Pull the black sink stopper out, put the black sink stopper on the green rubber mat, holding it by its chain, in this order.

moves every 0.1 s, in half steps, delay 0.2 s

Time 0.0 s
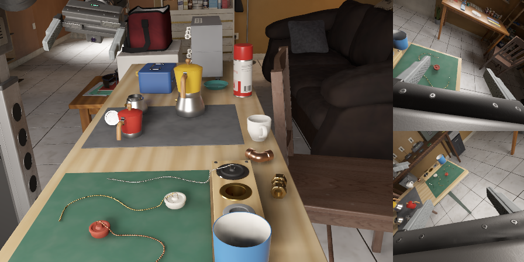C523 R321529410580547463448523417110e209516426 L448537427489541410402483504110e470479544

hold
L503504501502498499500
L509510500504494500493
L519524501508488502500
L531538501514484504486
L542552501518478503500
L549560502521472504493
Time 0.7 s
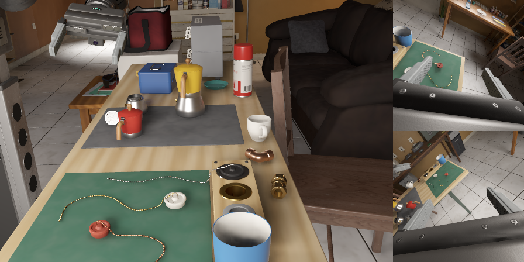C523 R321529410580547463448523418110e209516426 L451542427495547412402482496096e471478541

L552564503524468505500
L552566503524468505494
L550566504524470505500
L551566505524470505493
L551566505525470507500
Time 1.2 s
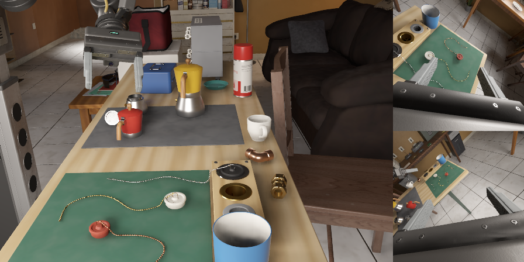C523 R321529410580548463448523418110e209516426 L465558427515563424407482467083e475477529

L551566505525468504493
L550564506525468504500
L550564506524470505493
L551564508524470505500
L548562507524470505495
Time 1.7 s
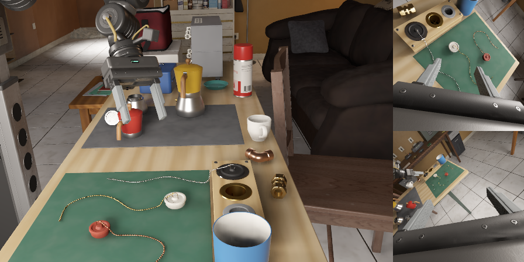C523 R321529410580548463448523418110e209516426 L478576428529579446421488439062e480482512

L545560506524470505500
L540552505521474504500
L529540506517480502500
L519526505512488500500
L509512504505494501500
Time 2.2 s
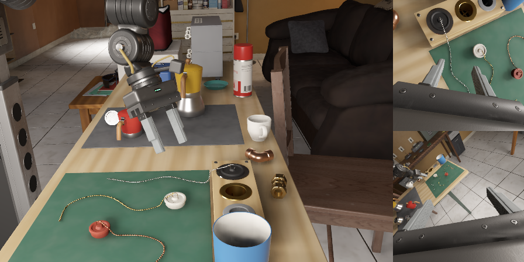C523 R321529410580548463448523418110e209516426 L489591430536589471439499420057e483498501

L504504502503496501497
L500500500502498499497
L499500498500500500497
hold
hold
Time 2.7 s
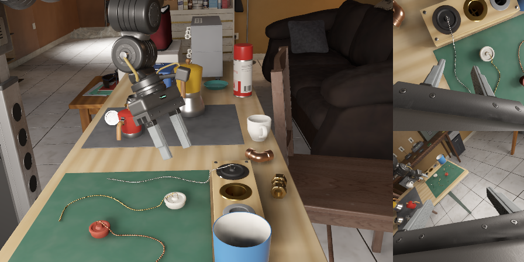C523 R321529410580548463448523418110e209516426 L490592430536589474441500419054e483501500

L499500503500500500497
L499508503502500503500
L499516503508500509492
L501530502514500517500
R500500500 L501540502518500524491
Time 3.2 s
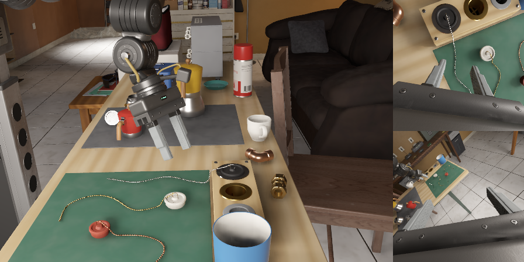C523 R321529410580547463448523417110e209516426 L490594431534591476441500419043e483502499

L500546504519498529500
L499544505519498529496
L499540505516500523500
L498534504511500515500
L499524503506500506500
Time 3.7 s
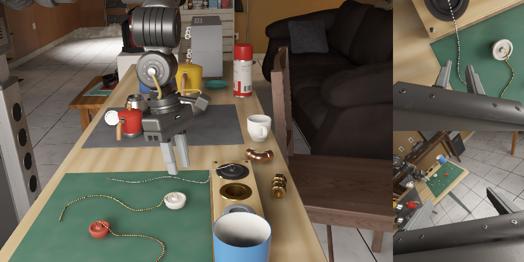C523 R321529410580548463448523418110e209516426 L490605432511599491442499419030e483515494

L498514501
hold
L500502500500500500500
hold
hold
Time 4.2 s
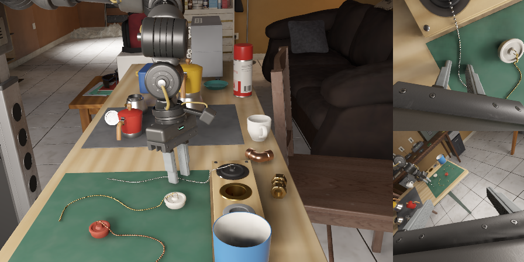C523 R321529410580547463448523417110e209516426 L490608432509599494442500419030e483518493

L500502500500500500470
hold
hold
hold
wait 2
L500500500
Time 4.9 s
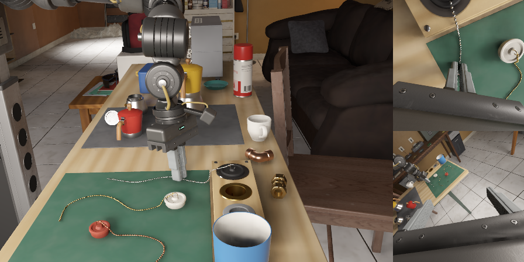C523 R321529410580547463449523417110e209516426 L490608432509599494442500419002e483518493

L500494500
L502484499499500498500
L511466496497498495500
L521448493494498490500
L533432490489498485500
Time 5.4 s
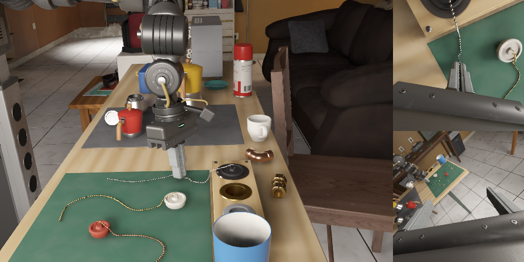C523 R321529410580548463448523418110e209516426 L492603431511599492442500418002e483516493

L544422489486496480500
L552418486483496475500
L556416484482496473500
L554416485482496473500
L552418486483496475500
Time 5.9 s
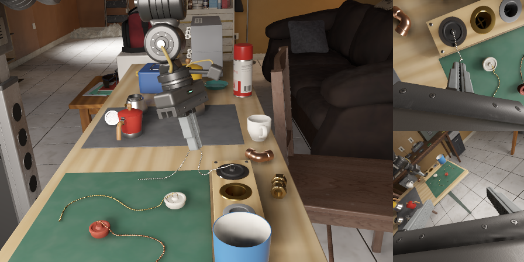C523 R321529410580547463449523417110e209516426 L503585428529594481445500417002e483502499

L544424489485496478500
L532432491489496485500
L518444495494498490500
L510452497
L502458499
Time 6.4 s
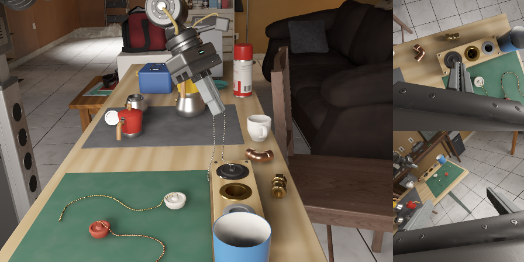C523 R321529410580548463448523417110e209516426 L513565425545585472447500415001e482493504

L496458500
L481462504e495474503
L466468505e491460500
L454476503e488454500
L449482504e488456495
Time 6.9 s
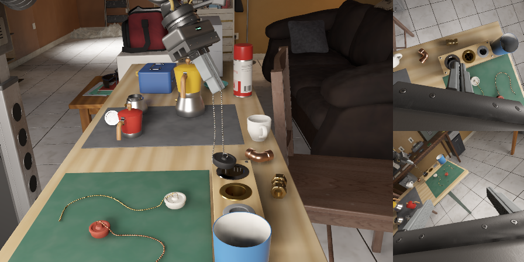C523 R321529410580548463448523417110e209516426 L510556426545585472447500415001e481487504

L456490504500500500500e490466494
L470494503e491472496
L485498502
L496498500
hold
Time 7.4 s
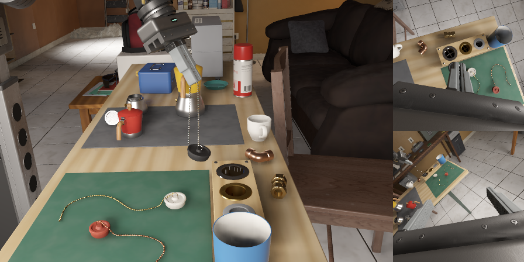C523 R321529410580547463448523418110e209516426 L500553427546585472447500415001e479479503

hold
hold
hold
hold
L495500499500502500500e497492499
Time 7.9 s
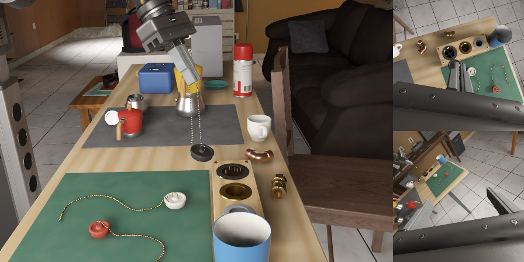C523 R321529410580548463448523417110e209516426 L500553427545585472447500415001e479479503

L487500498e494480497
L476502498501506502500e492476493
L467502498501508502500e493482495
L459506496502510503500
L456508495502510503500
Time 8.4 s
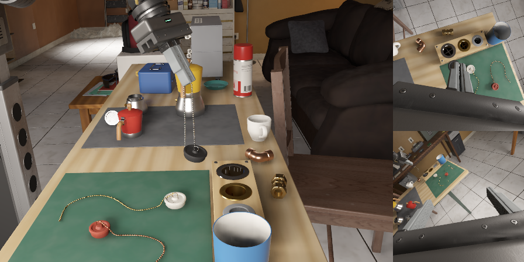C523 R321529410580548463448523418110e209516426 L495554426543585471444500417001e477475502

L454514496502510503500
L454518496502510503500
L456524495502510503500
L463528496501510502500
L473534497501506502500
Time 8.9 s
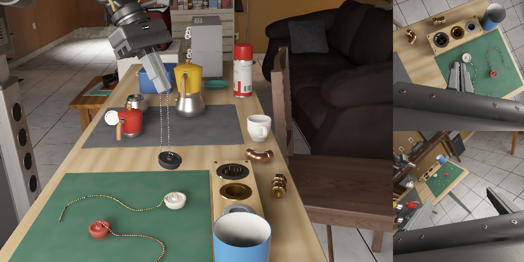C523 R321529410580548463448523418110e209516426 L484558425539587469437500422001e478476499

L483538498501504502500
L491542500
L494546501
L494548501
L489552501500502500500
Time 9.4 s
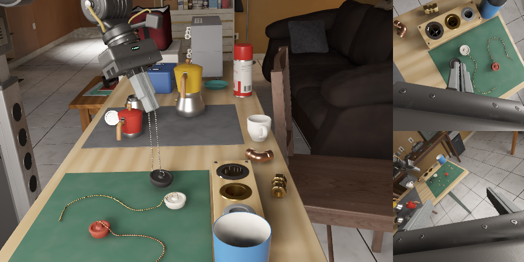C523 R321529410580548463448523417110e209516426 L480568425537587468434500425001e480483496

L482556501500504500500
L476560502501504502500
L470562503501504502500e505542476
L464564502501506502500e501530469
L461566504501506502500e498520464
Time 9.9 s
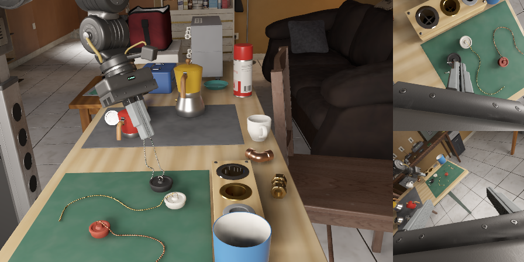C523 R321529410580548463448523418110e209516426 L475584425535588468432500426001e482495492

L459566505501506502500
L463558503501506502500
L465550504501506502500
L471540502
L479532503501504502500
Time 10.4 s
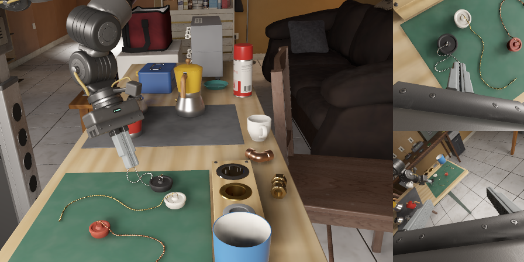C523 R321529410580548463448523418110e209516426 L464601426533589467428501430001e480497480

L485522502
L489514501
L496506500498502501500
L498502501
hold
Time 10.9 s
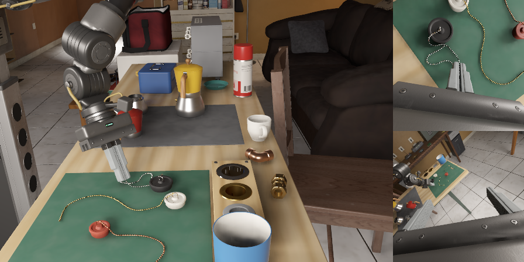C523 R321529410580548463448523418110e209516426 L461605427532589466427500432001e478498474

hold
hold
hold
L500500500500500500534
hold
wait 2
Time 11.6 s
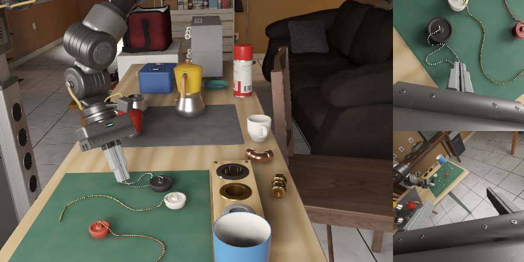C523 R321529410580548463448523418110e209516426 L461605427531589466427500432002e479498475

hold
hold
L501498502
L501490502
L498478501500500500506
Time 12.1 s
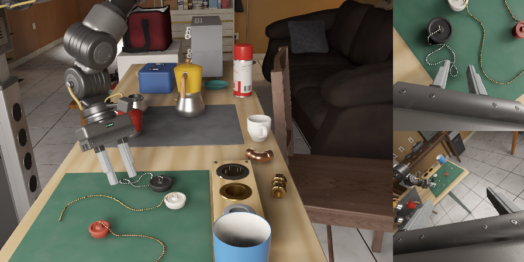C523 R321529410580548463448523418110e209516426 L461605427531589466427500432035e479498475

L498456501
L497434502500500500522
L498418504
L496410505502500499518
L496408505
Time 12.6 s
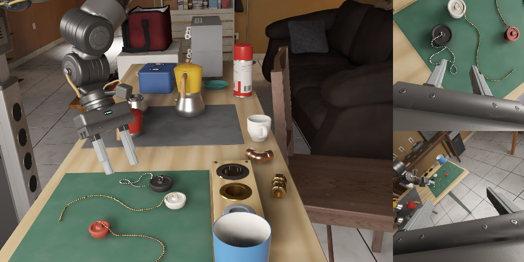C523 R321529410580547463449523417110e209516426 L461592427531589466427499432057e480493481

L498410504502498499509
L498430504
L499452503
L501476502
hold
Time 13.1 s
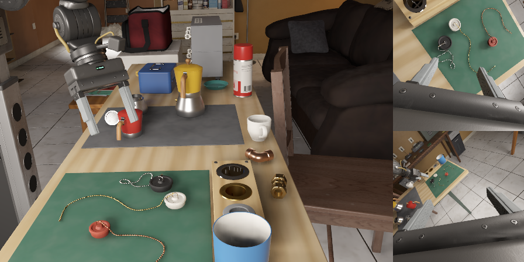C523 R321529410580547463449523417110e209516426 L460572428531589467427500432081e478481487

L500498500
hold
hold
hold
hold
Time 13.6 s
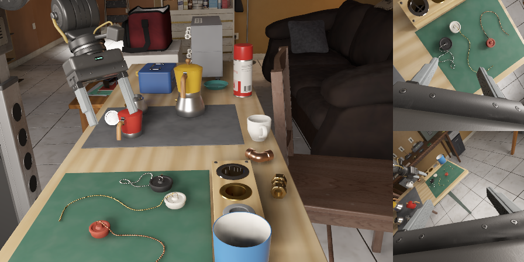C523 R321529410580548463449523417110e209516426 L460571428531589467427500431081e478480487

hold
hold
hold
hold
hold
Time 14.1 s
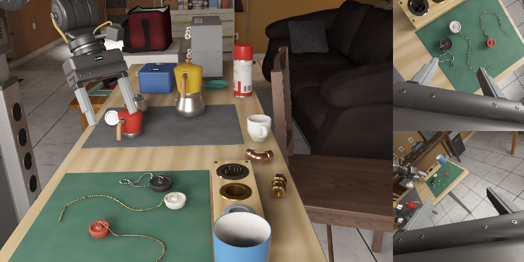C523 R321529410580548463448523417110e209516426 L460571428531589467427500431081e478480487

hold
hold
